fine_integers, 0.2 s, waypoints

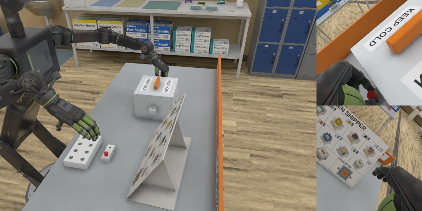R 468 -386 297, 0 0 -100, 100 0 0, 96, tips 15 -25 116, 21 118 116, 4 119 118, -12 119 114, -28 112 97. L 621 342 111, 0 -12 -99, -98 22 -2, 3, tips 16 -35 124, 17 -60 125, 6 -45 63, -10 -43 56, -22 -41 51. Base. Camera 879 -984 865, -17 81 -57, 98 20 -1
46781,-38639,29748,-22229,-22181,8,9600,1526,-2464,11551,2126,11771,11640,424,11868,11757,-1244,11902,11447,-2768,11223,9651,62135,34248,11119,19163,-23877,1354,286,1632,-3478,12438,1685,-6046,12520,644,-4480,6300,-1002,-4324,5568,-2196,-4146,5063,0,0,0

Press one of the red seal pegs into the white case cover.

46731,-38667,29764,-22235,-22186,1,9600,1509,-2470,11530,2132,11767,11645,423,11891,11756,-1240,11919,11440,-2843,11455,9410,61908,34330,10154,19137,-23863,1283,0,2119,-6579,11035,2119,-3185,11133,643,-4431,6324,-1033,-4263,5591,-2157,-4147,5056,-1,2,0
